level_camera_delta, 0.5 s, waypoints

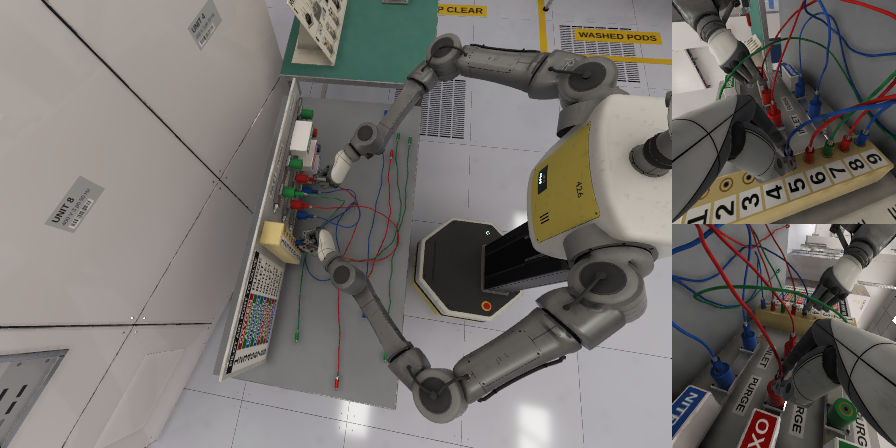R -137 939 469, -85 50 13, -15 0 -99, 0, tips 17 39 134, 17 62 134, 7 48 67, -11 47 60. L -175 937 243, -85 51 14, -16 0 -99, 0, tips 17 -38 134, 17 -61 136, 7 -49 68, -11 -46 60. Base. Camera 1877, -7 95 31, 100 7 0

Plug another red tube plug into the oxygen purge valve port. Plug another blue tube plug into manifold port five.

R498500501500500500500t506531486i507470484m500500501r500499500 L495501499500499500499t508468486i507534484m500501501r500500500 B500500500
